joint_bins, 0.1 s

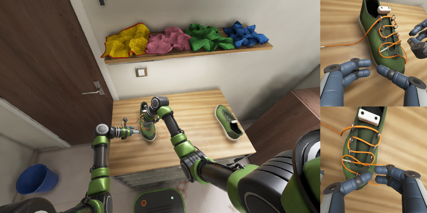R joints -17 17 86 33 -97 85, 566 -27 994, 21 -7 -97, 39 -91 15, 4, tips 0 -11 130, 12 10 131, -12 10 131. L joints 5 2 89 65 -92 49, 539 92 970, 44 -47 -76, -44 -86 26, 11, tips 0 15 130, 12 -13 131, -12 -14 131. Torso joints 790. Base. Camera 106 -10 1787, 59 -9 -80, -15 -99 0

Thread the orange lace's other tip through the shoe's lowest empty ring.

128 128 129 128 128 128 9 128 128 128 128 128 128 128 128 128 122 133 124 124 128 134 22 128 128 128 128 128 128 128 128 128 128 128 128 128
